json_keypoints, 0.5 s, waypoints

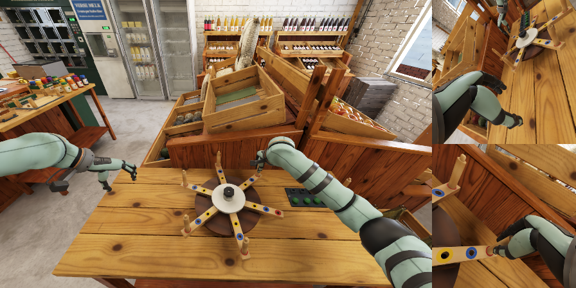R 597 -168 930, 1 4 -100, 100 0 1, 7, tips 13 29 105, 17 50 106, 2 49 105. L 451 304 1012, 0 0 -100, -63 77 0, 58, tips 13 -3 105, 18 -75 105, 3 -75 105. Base. Head 1 32. Camera 133 3 1413, 79 1 -61, 1 -100 0
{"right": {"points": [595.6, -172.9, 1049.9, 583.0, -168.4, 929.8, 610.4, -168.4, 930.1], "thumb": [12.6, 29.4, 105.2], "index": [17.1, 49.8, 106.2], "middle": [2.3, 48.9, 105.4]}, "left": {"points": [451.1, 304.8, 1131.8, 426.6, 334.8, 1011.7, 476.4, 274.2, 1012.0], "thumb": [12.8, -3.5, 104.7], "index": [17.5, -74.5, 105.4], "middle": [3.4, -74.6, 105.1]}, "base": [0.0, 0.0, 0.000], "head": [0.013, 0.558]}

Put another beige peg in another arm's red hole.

{"right": {"points": [595.6, -172.4, 1048.3, 586.5, -168.1, 928.3, 606.5, -168.0, 928.4], "thumb": [12.6, 28.4, 105.2], "index": [17.1, 48.7, 106.2], "middle": [2.3, 47.9, 105.4]}, "left": {"points": [451.8, 304.3, 1131.8, 427.0, 334.7, 1011.7, 477.1, 273.6, 1011.9], "thumb": [13.0, -3.5, 104.8], "index": [17.5, -74.7, 105.4], "middle": [3.1, -74.4, 105.7]}, "base": [0.0, -0.1, 0.000]}
